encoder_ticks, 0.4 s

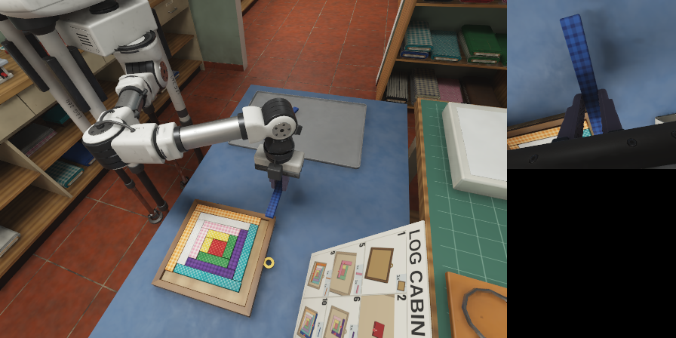R joints 57 95 -85 96 -85 94 -63, 763 -82 90, 0 0 -100, 97 22 0, 20. Torso joints 591. Base. Camera 958 -429 638, -40 50 -77, 84 54 -9
2698,3125,1079,3143,1081,3121,1326,20,591,0,0,2048

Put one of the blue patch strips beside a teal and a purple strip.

2756,3124,1073,3039,1073,3126,1148,0,591,0,0,2048
